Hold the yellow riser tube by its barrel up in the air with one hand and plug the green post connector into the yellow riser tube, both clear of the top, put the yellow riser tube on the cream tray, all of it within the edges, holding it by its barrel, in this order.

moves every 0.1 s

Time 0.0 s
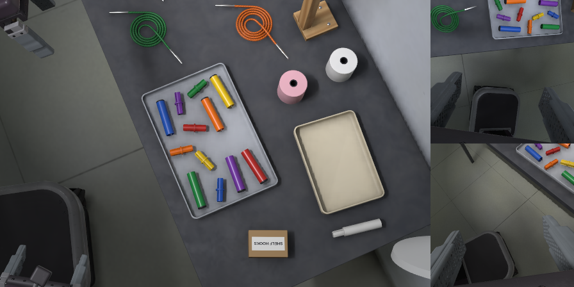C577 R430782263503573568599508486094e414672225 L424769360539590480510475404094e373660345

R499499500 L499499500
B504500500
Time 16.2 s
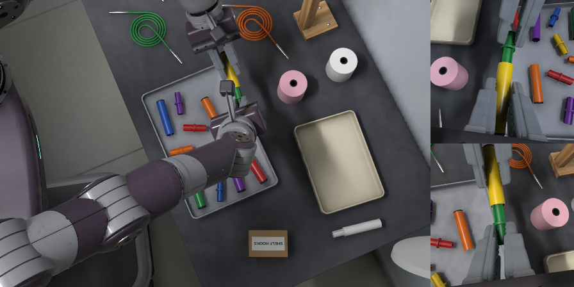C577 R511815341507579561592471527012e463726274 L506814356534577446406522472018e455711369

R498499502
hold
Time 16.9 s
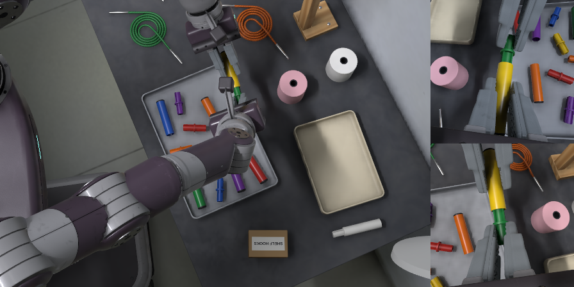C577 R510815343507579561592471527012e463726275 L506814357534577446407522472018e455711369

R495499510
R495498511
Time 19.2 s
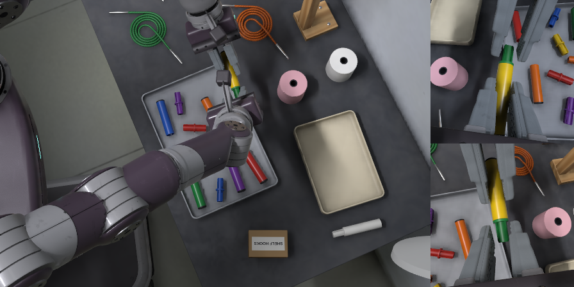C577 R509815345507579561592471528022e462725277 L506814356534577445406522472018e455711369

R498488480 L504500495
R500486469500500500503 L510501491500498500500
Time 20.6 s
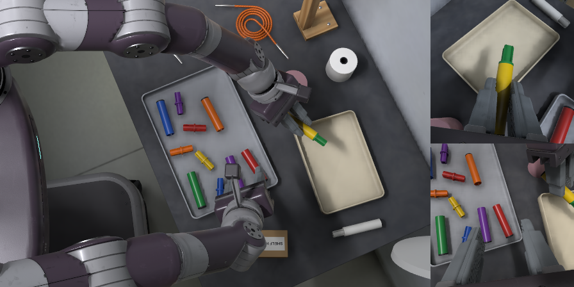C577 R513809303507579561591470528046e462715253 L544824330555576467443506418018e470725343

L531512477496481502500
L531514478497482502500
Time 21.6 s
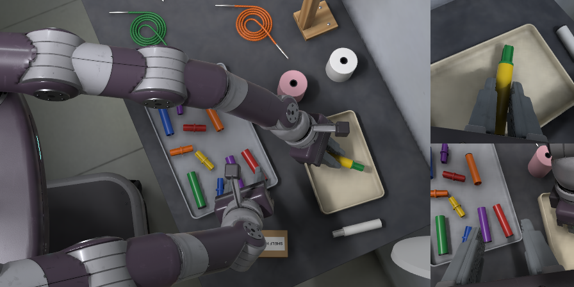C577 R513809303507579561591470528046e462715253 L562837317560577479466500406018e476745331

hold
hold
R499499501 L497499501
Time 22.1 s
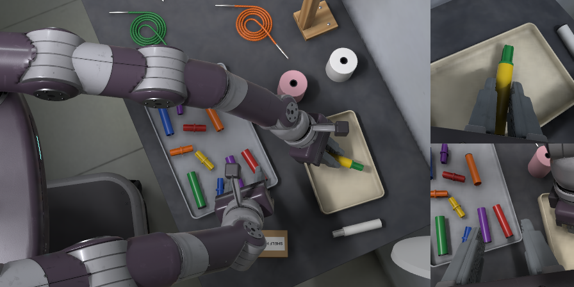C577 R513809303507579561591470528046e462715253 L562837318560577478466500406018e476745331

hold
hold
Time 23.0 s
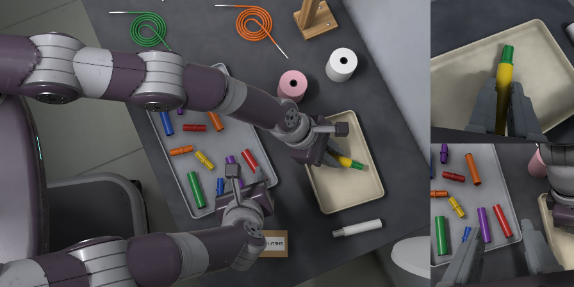C577 R513809303507579561591470528046e462715253 L563840318560577481470500405018e475750331

hold
hold
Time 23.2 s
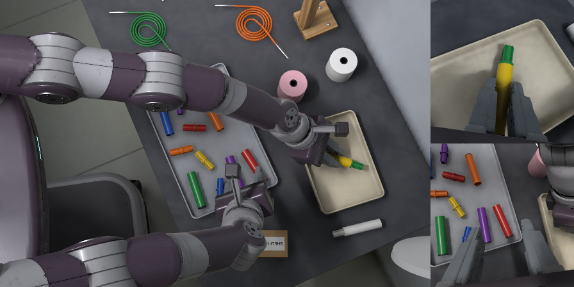C577 R513809303507579561591470528046e462715253 L563841318560577481470500405018e475750331

L498500500
L498502500
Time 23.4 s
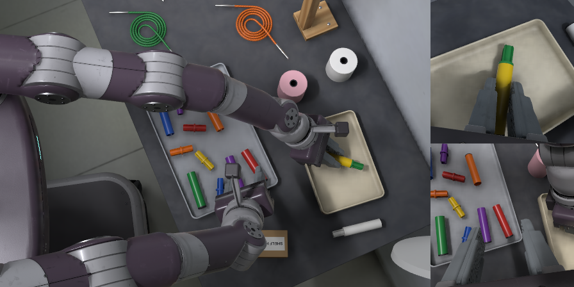C577 R513809303507579561591470528046e462715253 L563841318560577481470500405018e475750331

L497504500
L498504500
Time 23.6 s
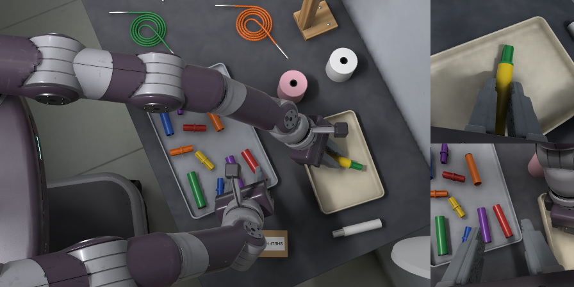C577 R513809303507579561591470528046e462715253 L563842318560578481470500405018e475751331

L498504499
L498505499
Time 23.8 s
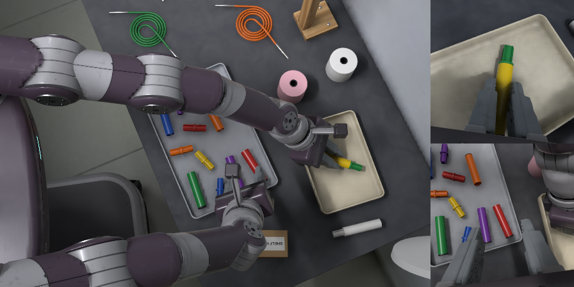C577 R513809303507579561591470528046e462715253 L563843318560578481469500405018e475753331

L498505500
L498504500
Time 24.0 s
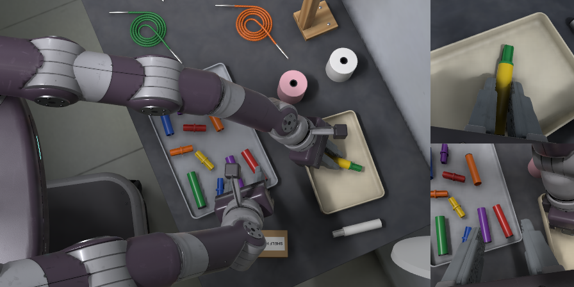C577 R513809303507579561591470528046e462715253 L563844318560577481469500405018e474755331

L498498500
hold
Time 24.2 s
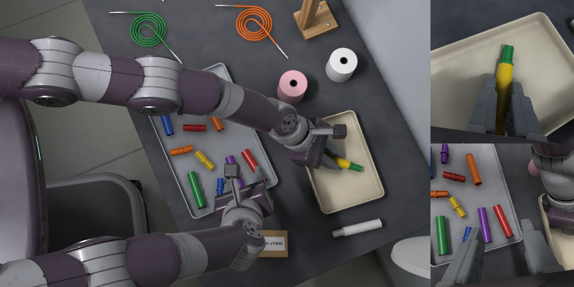C577 R513809303507579561591470528046e462715253 L563844318560577481469500405018e474755331

hold
hold
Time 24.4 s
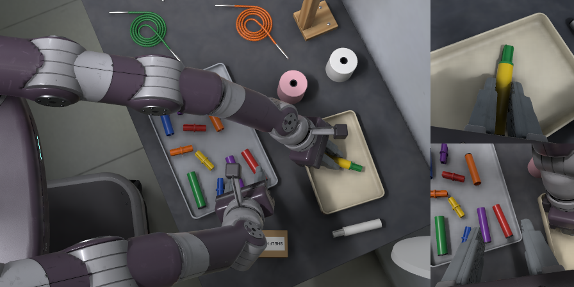C577 R514809303507579561591470528046e462715253 L563844318560578481469500405018e474755331

hold
hold
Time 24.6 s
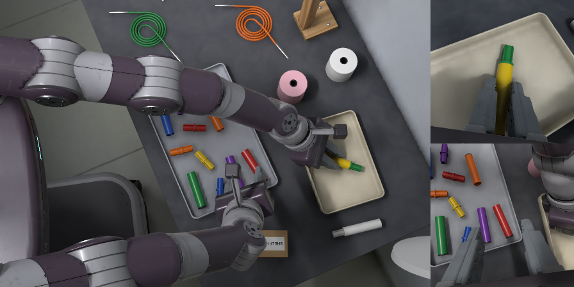C577 R513809303507579561591470528046e462715253 L563844318560578481469500405018e474755331

L498499500500500500513
hold
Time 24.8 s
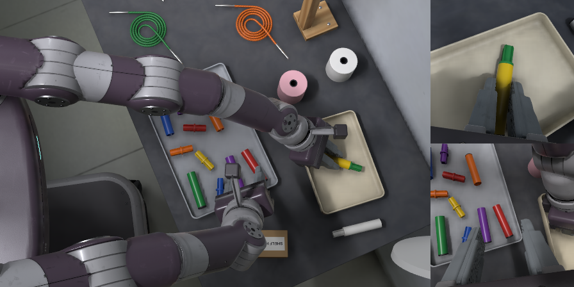C577 R513809303507579561591470528046e462715253 L563844318560578481470500405030e474755331

L498498500
hold
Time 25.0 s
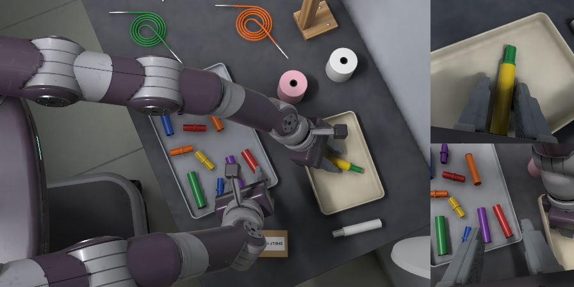C577 R513809303507579561591470528046e462715253 L563844318560578481470500405031e474755331

L498497500
L497493501
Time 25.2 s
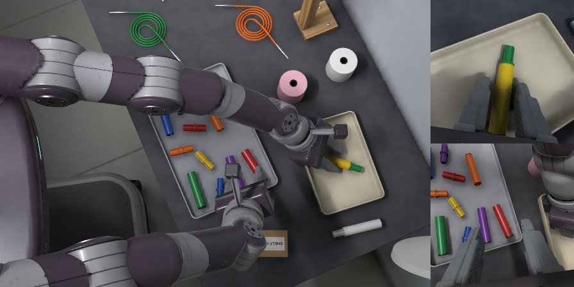C577 R513809303507579561591470528046e462715253 L563844318560578481469500405031e474755331

L495488501500500500508
L491480503
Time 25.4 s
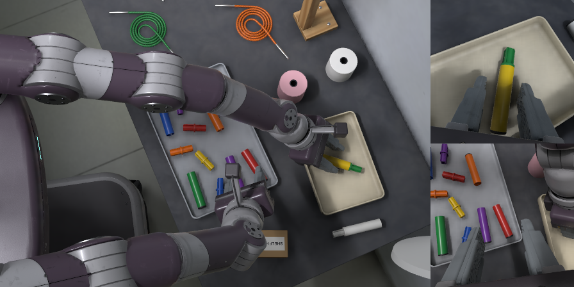C577 R513809303507579561591470528046e462715253 L562842318560578481470500405039e475751331

L485473504500500500506
L479466506
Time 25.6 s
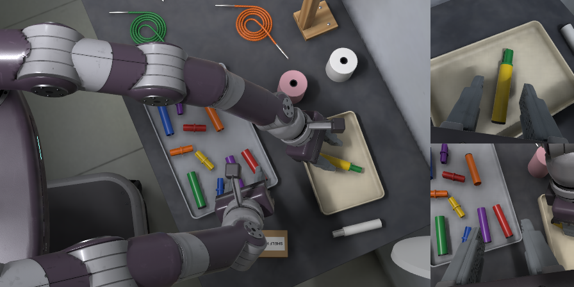C577 R513809303507579561591471528046e462715253 L560837319560577481470500405045e476743331

L475464507
L476468507
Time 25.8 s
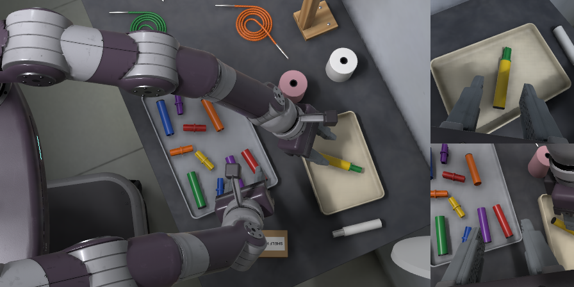C577 R513809303507579561591471528046e462715253 L555827321561577481470500405045e473733332

L479475505
L485484503500500501500
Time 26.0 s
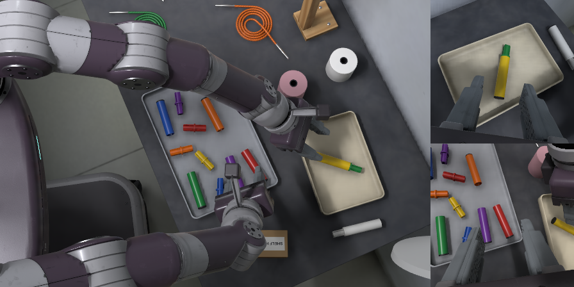C577 R513809303507579561591470528046e462715253 L552824322561577481470500405045e470727333

Re501502500 L490490502e499485501
hold
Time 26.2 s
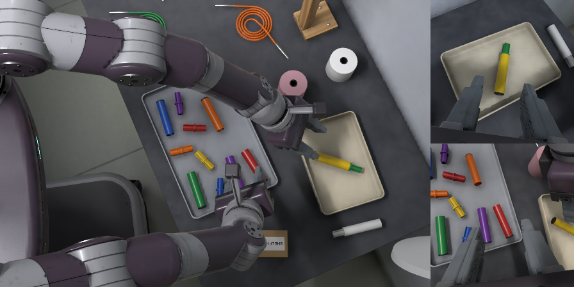C577 R513809303507579561591470528046e462715253 L550821322561577481470500405045e469724333

L497498500
hold
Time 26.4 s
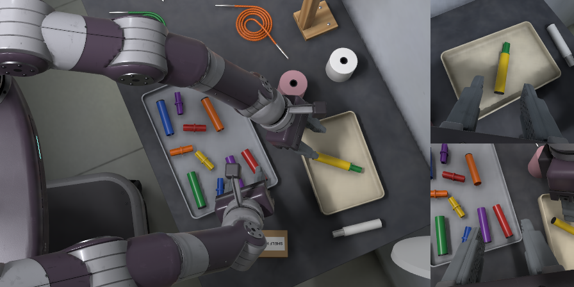C577 R513809303507579561591470528046e462715253 L549822322560577481470500405045e470723333

hold
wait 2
L500499499
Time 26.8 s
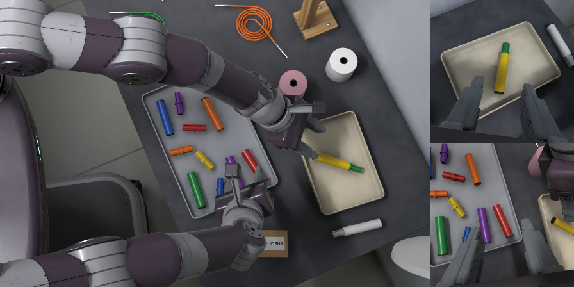C577 R513809303507579561591470528046e462715253 L549821322560577481470500405045e470723333

hold
hold
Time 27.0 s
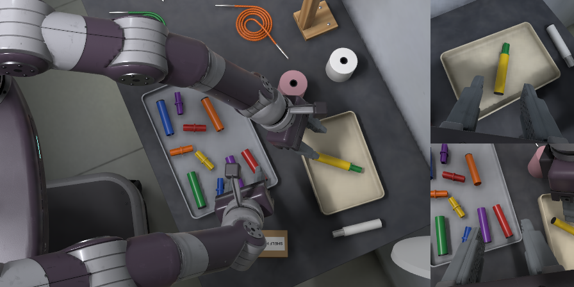C577 R513809303507579561591470528046e462715253 L550821322560578481470500405045e470723333

hold
hold
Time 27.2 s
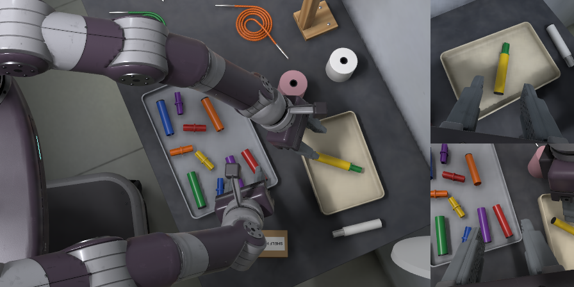C577 R513809303507579561591470528046e462715253 L550821322560578481470500405045e470723333

hold
hold
